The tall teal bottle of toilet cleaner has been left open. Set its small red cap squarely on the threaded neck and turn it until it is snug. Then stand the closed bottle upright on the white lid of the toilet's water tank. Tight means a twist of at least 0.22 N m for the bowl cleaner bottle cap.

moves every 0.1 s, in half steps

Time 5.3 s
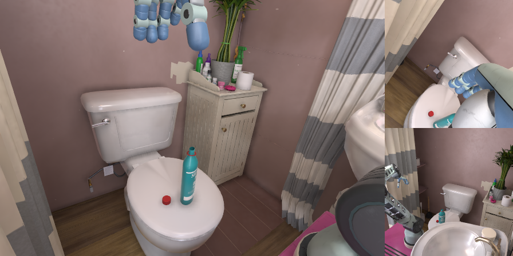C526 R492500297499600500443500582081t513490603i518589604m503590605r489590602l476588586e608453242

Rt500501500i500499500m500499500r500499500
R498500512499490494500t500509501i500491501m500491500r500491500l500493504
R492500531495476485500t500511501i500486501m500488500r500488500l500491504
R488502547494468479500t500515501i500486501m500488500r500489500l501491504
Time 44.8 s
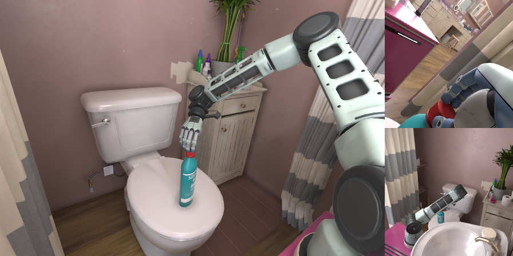C526 R508590397491593465480464409021t514528603i517560606m502563605r489553603l477552592e589496399

R502528500
R504532503
R503534505
R501536504
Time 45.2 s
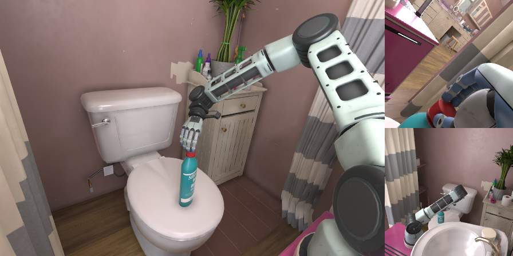C526 R508590398491593464480463409021t514530602i517562606m502566605r489554603l477552592e590497400

hold
hold
hold
R502540500
R504544501509506495500
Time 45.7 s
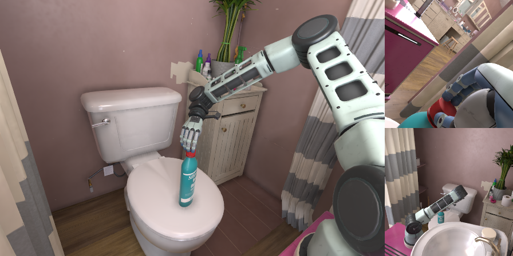C526 R509591399491592463480462410021t514532602i517564606m503568605r489555603l477552592e590497400

R509544497509530495500t503525486
R514544492509554494500
R514544488509566494500
R513544486510566492500
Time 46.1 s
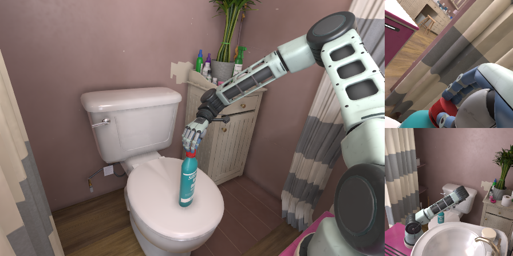C526 R510591398480592467453461421021t511533601i518564606m503569605r488558604l477552592e601494397

R510544490510544492500
hold
R501544496
hold
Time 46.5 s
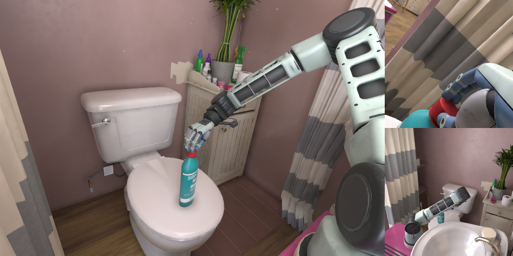C526 R511591397474592471440461430021t511533601i518564606m504569605r488558604l477552592e608492394

R501542496
R499534496
R497524493
R495514493
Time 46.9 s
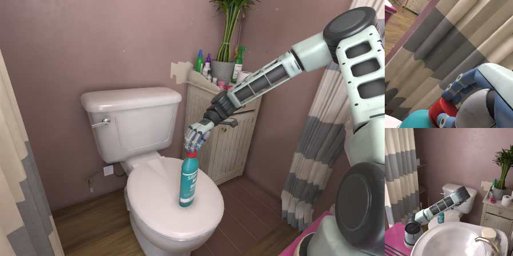C526 R511591397474592472439462430021t511532602i518563606m503568605r488557604l477552592e608491394

R493506493
R493500495
R495494495t504525487i499476492m501480495
R495488495503502496500t502519492i499481495m501484497
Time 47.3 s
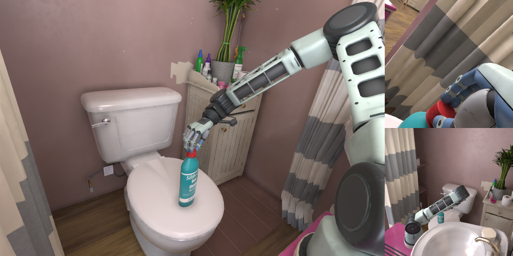C526 R510590396476593473438464430021t513528603i518560606m503564606r489553603l477552592e606489393

R497480495t500513495i500488497m501490498r500499500
R498472498t500506498i500497499m500498499r500501500
R498466498502498498500t500503499i500501500m500502499
R497460495503490494500t500502499i499503500m500503499r500502500l500501500
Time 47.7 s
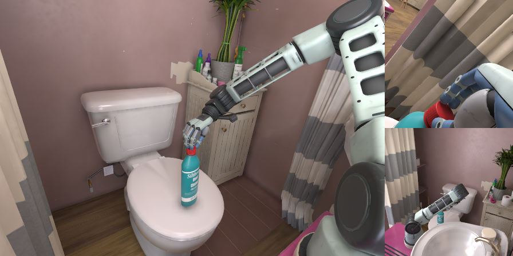C526 R509585396477594474438466430018t514528603i518557605m503561606r489552603l477552592e606485390

R495456491508482489500t500491501i500508500m500507500r500509500l500508500
R491460482511468482500t499480502i500514500m500514500r500514500l499518500
R486468473515456474500t499474502i500520500m500519500r500521500l498523499
R480478464517450471500t499472500i500522499m500521499r500527500l498525495
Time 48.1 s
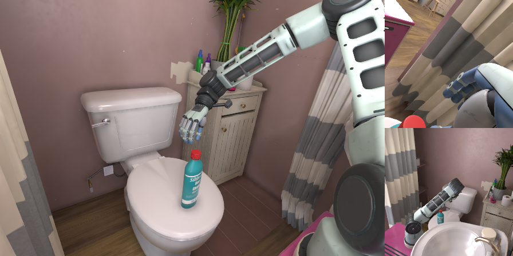C526 R508577393495598479452479415049t513512605i518572606m503575606r489566603l475569593e593476385

R479488460519450471500t500478499i500516498r500522500l501515495
R479496456519452473500r500514499l502510495
R481502456517452473500i500504499r500506499l502506497
R481508456517452471500
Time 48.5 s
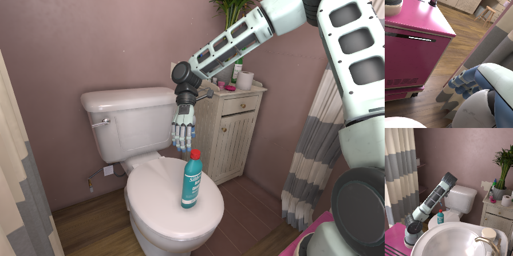C526 R504576384521598496485499401081t513490603i518589604m503589605r489589603l476587586e573470381

R481512458517452471500t500499500
R483516458517452473500
R485522461517450473500i500499500
R486528465517450473500
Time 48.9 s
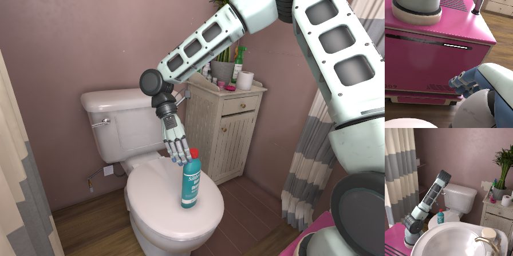C526 R501580376539590519522511403081t513489603i518589604m503589605r489590602l477587586e554471377

R487534469519452471500
R492538476519452473500
R495540481517450473500
R498540487517452473500
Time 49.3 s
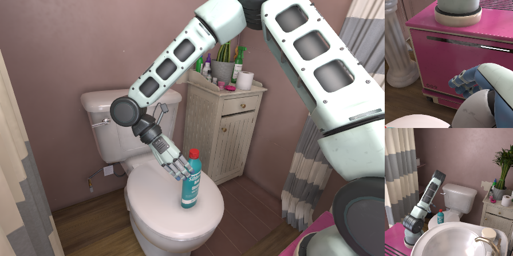C526 R499589372545576547559514420081t513489603i518589604m503589605r489590602l477587586e534477374

R499542492517452473500
R503544496517452473500
R504542501517452473500
R506542501517452473500
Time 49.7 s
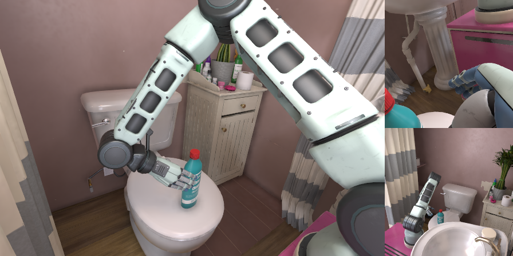C526 R499598372538560571585507448081t513489603i518589604m503589605r489590602l477587586e516487370

R506538501516456476500
R504522501511474486500
hold
hold
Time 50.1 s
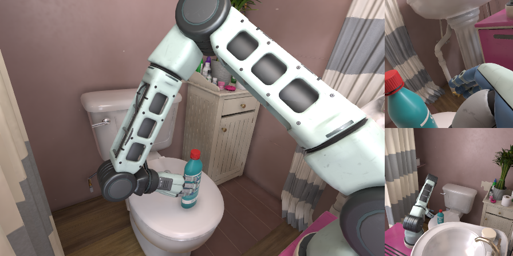C526 R499603373529550582594500467081t513489603i518589604m503589605r489590602l477587586e507493367

hold
hold
R500500498
hold
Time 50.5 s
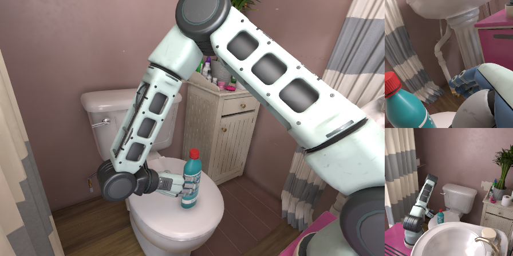C526 R499603373529550582594500467081t513489603i518589604m503589605r489590602l477587586e507493367

R500498500500498500500
hold
hold
hold
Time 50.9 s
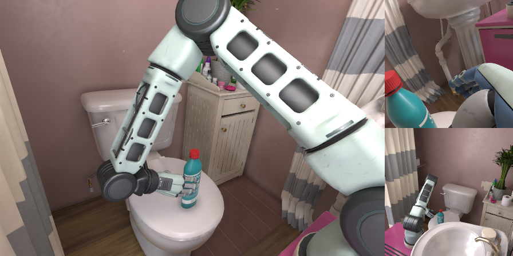C526 R499603373528550582595500468081t513489603i518589604m503589605r489590602l477587586e507493367

hold
hold
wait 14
R514510511
R528522527
